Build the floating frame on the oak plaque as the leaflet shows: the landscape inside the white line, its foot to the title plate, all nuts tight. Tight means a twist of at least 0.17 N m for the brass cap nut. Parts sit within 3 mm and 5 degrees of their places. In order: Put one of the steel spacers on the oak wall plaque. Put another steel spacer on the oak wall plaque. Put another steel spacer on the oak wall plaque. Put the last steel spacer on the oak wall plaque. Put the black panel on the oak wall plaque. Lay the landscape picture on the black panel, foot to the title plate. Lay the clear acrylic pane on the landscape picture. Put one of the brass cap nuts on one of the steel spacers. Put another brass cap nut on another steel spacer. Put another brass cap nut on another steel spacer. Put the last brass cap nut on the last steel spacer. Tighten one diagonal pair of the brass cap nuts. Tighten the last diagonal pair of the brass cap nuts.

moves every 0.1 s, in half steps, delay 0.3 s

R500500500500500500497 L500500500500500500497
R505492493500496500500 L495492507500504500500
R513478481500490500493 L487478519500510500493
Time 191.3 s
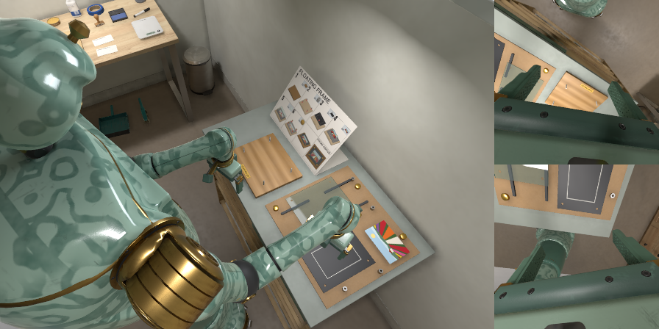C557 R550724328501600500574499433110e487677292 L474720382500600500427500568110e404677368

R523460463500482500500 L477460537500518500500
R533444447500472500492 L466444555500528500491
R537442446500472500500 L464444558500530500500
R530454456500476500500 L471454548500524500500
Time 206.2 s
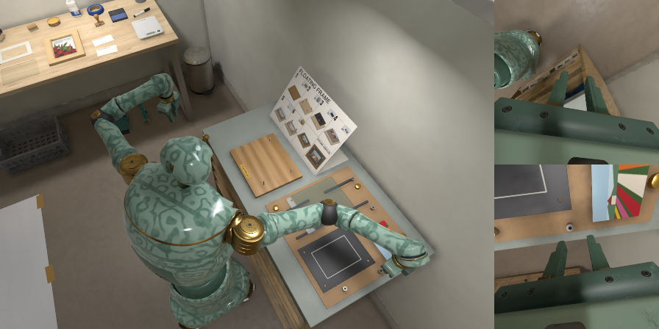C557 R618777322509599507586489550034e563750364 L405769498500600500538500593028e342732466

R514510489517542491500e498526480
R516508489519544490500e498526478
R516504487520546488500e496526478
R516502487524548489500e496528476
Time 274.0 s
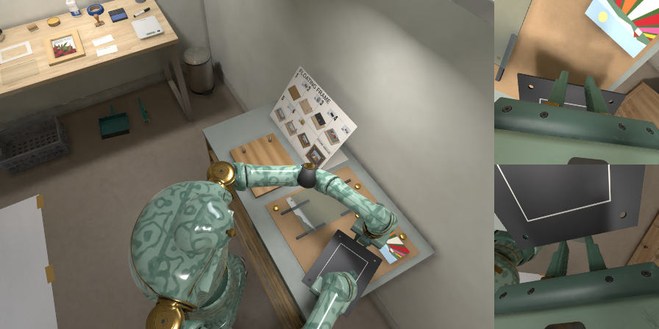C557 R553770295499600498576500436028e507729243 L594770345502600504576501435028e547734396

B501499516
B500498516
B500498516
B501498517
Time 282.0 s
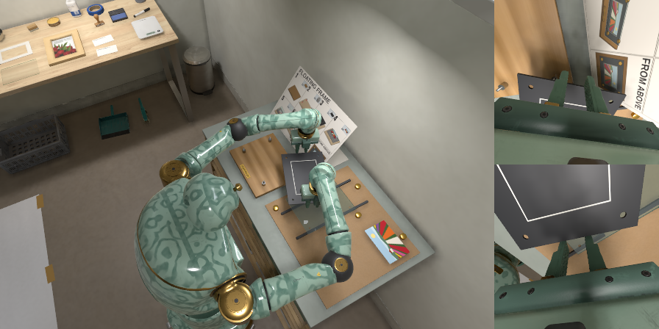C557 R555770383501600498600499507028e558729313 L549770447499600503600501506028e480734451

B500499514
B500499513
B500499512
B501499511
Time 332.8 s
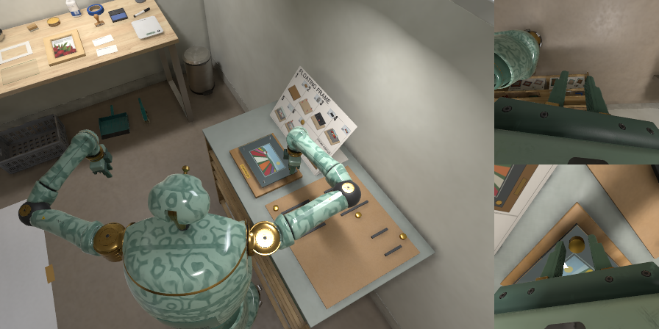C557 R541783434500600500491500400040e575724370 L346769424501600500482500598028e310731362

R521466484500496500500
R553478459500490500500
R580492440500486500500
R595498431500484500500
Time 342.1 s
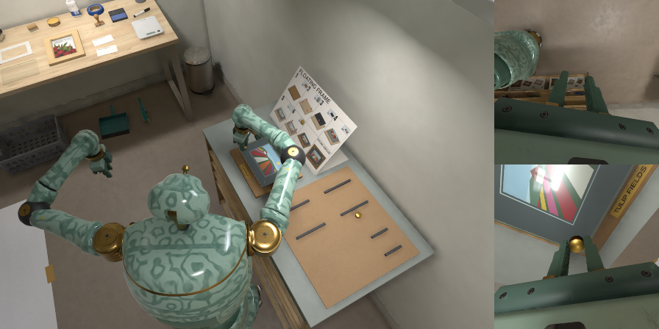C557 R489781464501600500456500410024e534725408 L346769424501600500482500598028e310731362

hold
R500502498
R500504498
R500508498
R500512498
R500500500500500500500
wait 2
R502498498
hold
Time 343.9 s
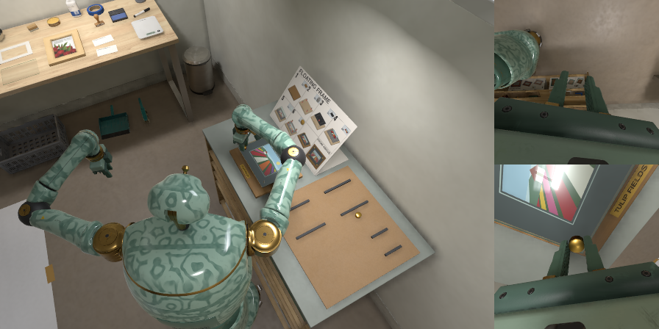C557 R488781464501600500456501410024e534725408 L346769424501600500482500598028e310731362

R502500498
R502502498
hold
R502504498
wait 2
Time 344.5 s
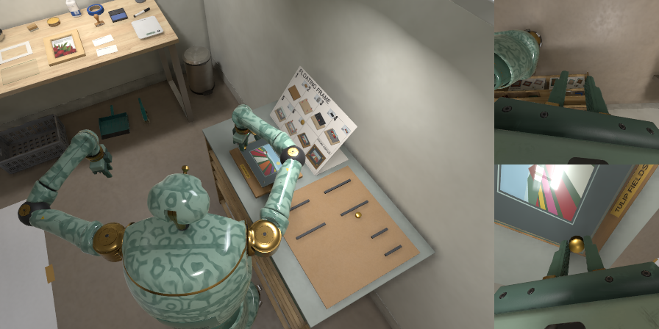C557 R488782464501600500456500410024e534726408 L346769424501600500482500598028e310731362

hold
hold
R502502500
hold
hold
R502504498
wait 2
R502502498
R500502498
hold
R498504500
R500504500
R500502502
hold
R502504502
R504502501
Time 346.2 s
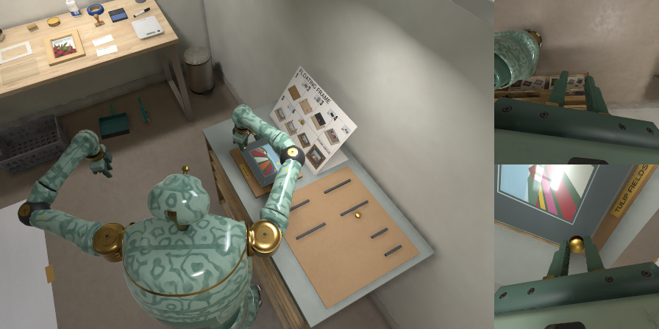C557 R488782464501600499456500410024e533726408 L346769423501600500482500598028e310731362

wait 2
R506504499
R506504497
R504502497
R503504495
hold
R503502493
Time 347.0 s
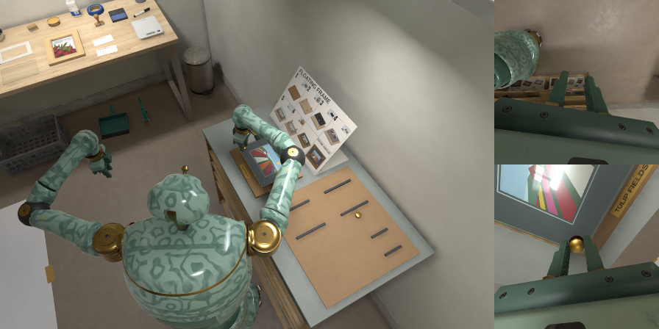C557 R488782464500600500456500410024e534726408 L345769424501600500482500598028e310731362

R501502494
R499504496
R500504498
R500502500
R498504502
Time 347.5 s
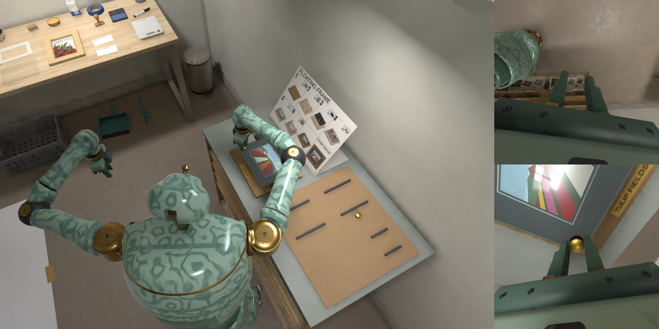C557 R488782464500600500456500410024e534726408 L346769424501600500482500598028e310731362

R498504502500498500500
hold
R500502502
R500502500
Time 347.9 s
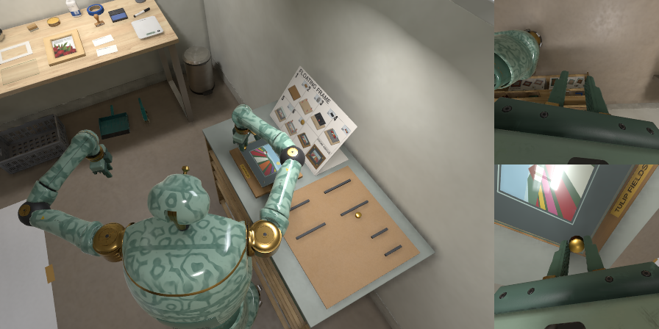C557 R488782464501600499456500410024e533726408 L346769423501600500482500598028e310731362

R498502502
R496502503
R497502505
R497502507
hold
R498504502
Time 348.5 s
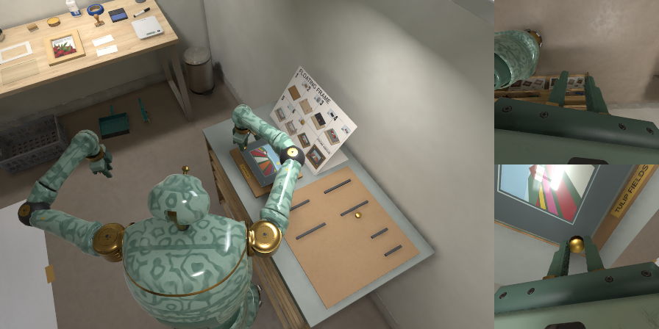C557 R488782464501600499457500410024e533726409 L346769423501600500482500598028e310731362

R500502500500500500500
R500502498
R500500498
R501496496
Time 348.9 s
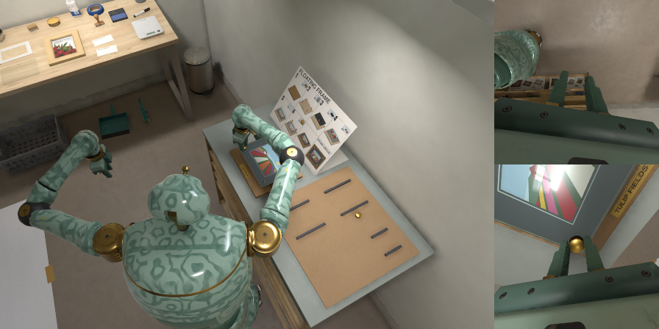C557 R488782464501600499457500410024e533726409 L346769423501600500482500598028e310731362

hold
hold
R501500496
R501502496
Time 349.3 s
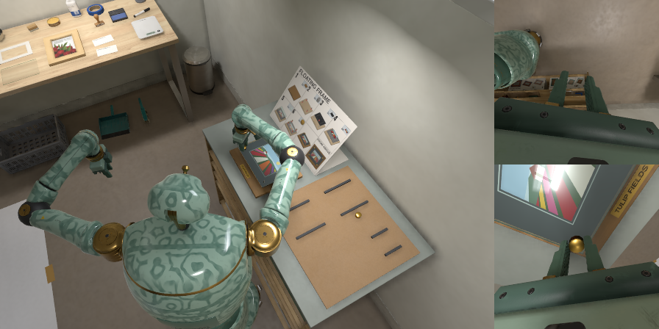C557 R488782464501600499457500410024e533726409 L345769424501600500482500598028e310731362

R501504496
R501506496
R502506498
R502504498498500498500
hold
R504504499
R504504501
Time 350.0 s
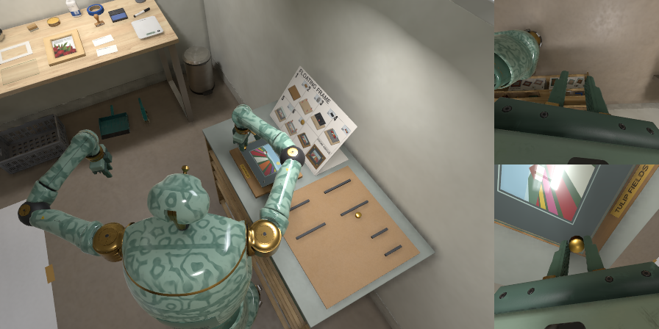C557 R488782464501600499457500410024e533726408 L345769424501600500482500598028e310731362

R507502503
R509504502
R511504504
hold
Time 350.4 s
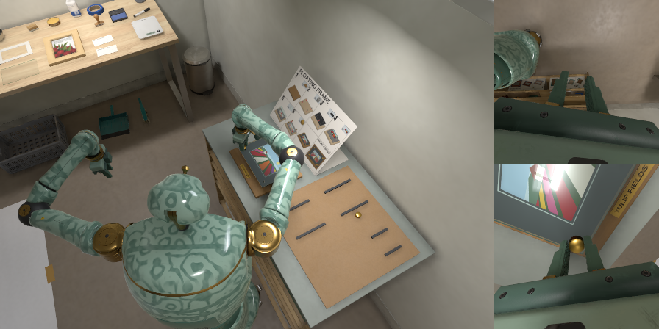C557 R488782464501600499457499410024e533726409 L345769423501600500482500598028e310731362

R509504502
R506502501
R504504497
R502504498
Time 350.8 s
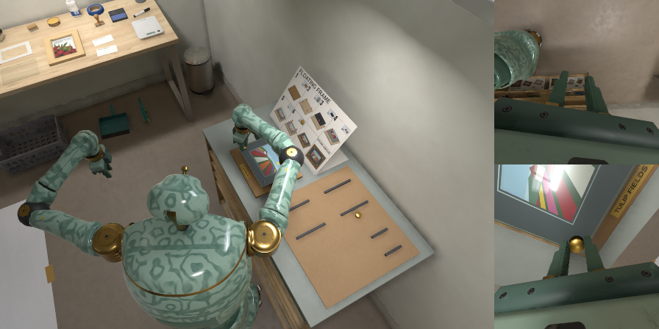C557 R488782464501600498457499410024e533726409 L345769423501600500482500598028e310731362

R499504496
hold
R497502496
R498502498
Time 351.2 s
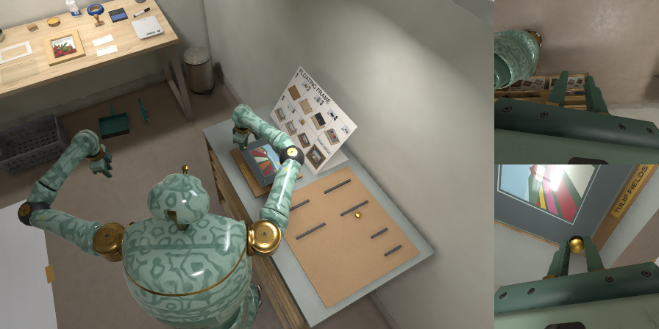C557 R488782464501600498457499410024e533726409 L346769424501600500482500598028e310731362

hold
R498504500
R500504498
R501502496
hold
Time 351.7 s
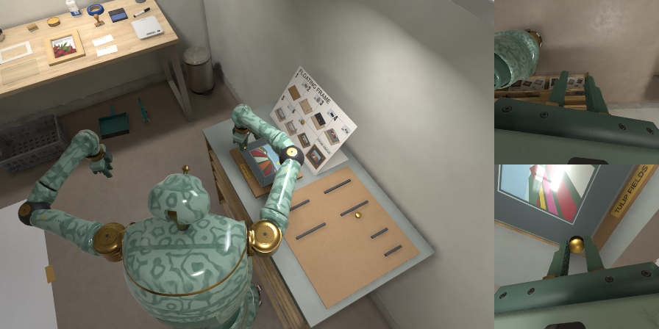C557 R488782464501600498457499410024e532726409 L346769424501600500482500598028e310731362

R501504496
R503502493
R504502491
hold
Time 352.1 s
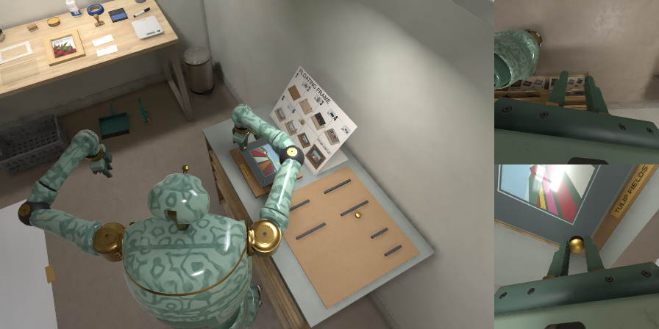C557 R488782464501600499457499410024e533726409 L345769424501600500482500598028e310731362

R503504493
R502504498500498500500
hold
R502504500502500500500
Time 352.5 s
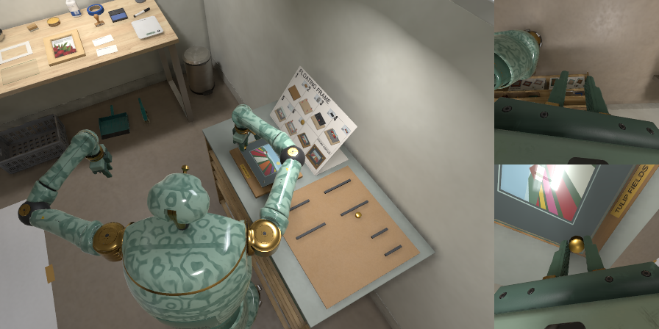C557 R488782464501600499457500410024e534726408 L345769424501600500482500598028e310731362

hold
hold
R499504496
R495502493
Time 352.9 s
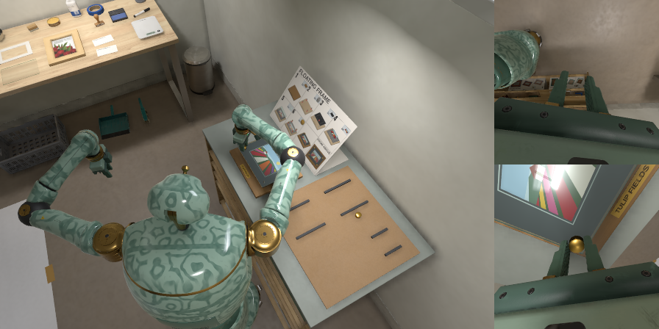C557 R488782464501600500457500410024e534726408 L346769423501600500482500598028e310731362

R494498491
hold
hold
R497500494
R497502496
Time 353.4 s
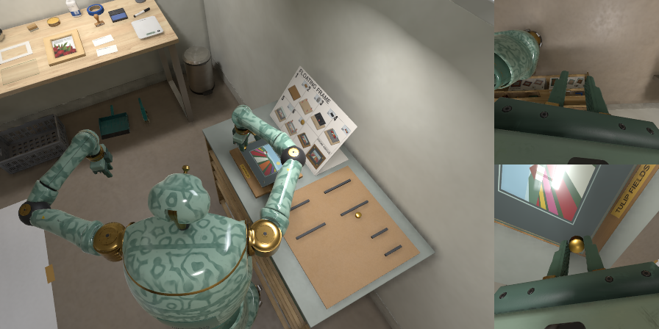C557 R488782464501600501457501410024e534726408 L346769424501600500482500598028e310731362

R497504496
hold
R498504498
hold
R500502500
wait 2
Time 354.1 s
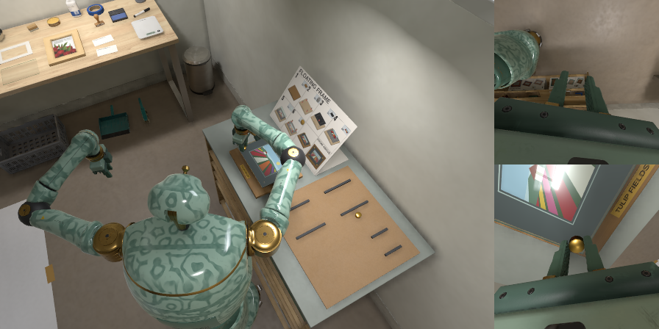C557 R488782464501600500457501410024e534726408 L346769423501600500482500598028e310731362

R496504501
R496504503
R499502504
R497502507
hold
R497500505
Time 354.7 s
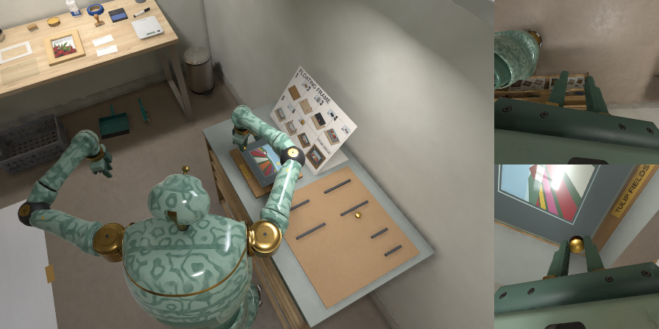C557 R488782464501600500457501410024e533727408 L346769423501600500482500598028e310731362

R498498502
R498496498
R499498496
R499500496
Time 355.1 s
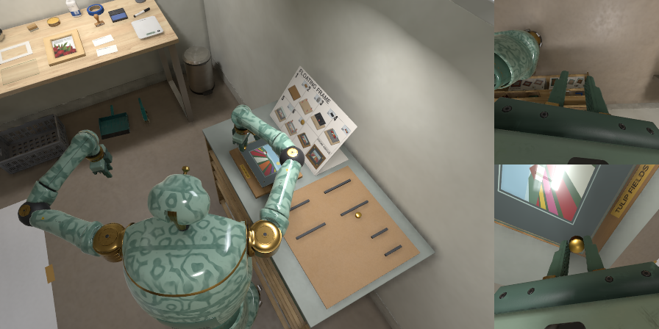C557 R488782464501600499457500410024e533727409 L346769423501600500482500598028e310731362

R499502496
hold
R499504496
R500504498
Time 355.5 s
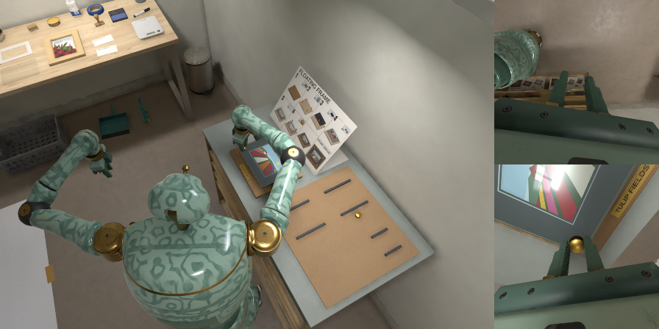C557 R488782464501600500457501410024e534727408 L346769424501600500482500598028e310731362

hold
R500502500500498500500
hold
R500504500
R502504502
hold
R503502504
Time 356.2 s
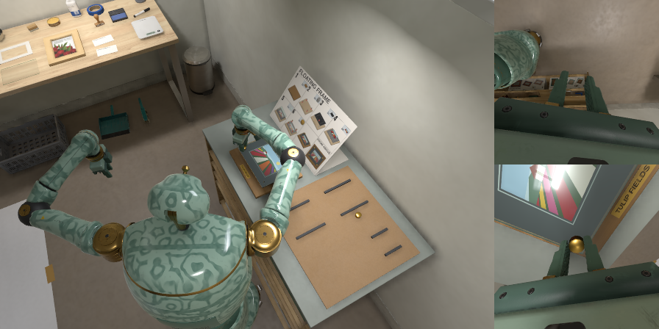C557 R488782464501600500458501409024e534727408 L346769423501600500482500598028e310731362

R505504505
R507504507
hold
R507504503
R504504499
R504504497
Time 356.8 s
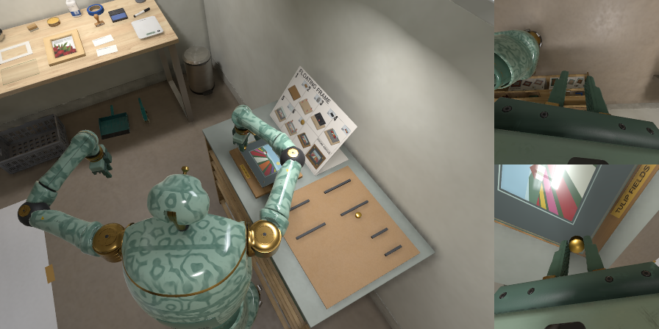C557 R488782464501600500458500409024e534727408 L345769423501600500482500598028e310731362

R501502496
R501504496
hold
R499502496
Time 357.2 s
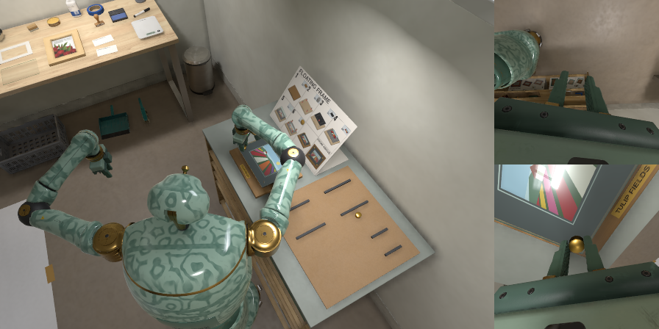C557 R488782464501600500458500409024e534727408 L345769424501600500482500598028e310731362

R500504498
hold
R502502498
R504504497
hold
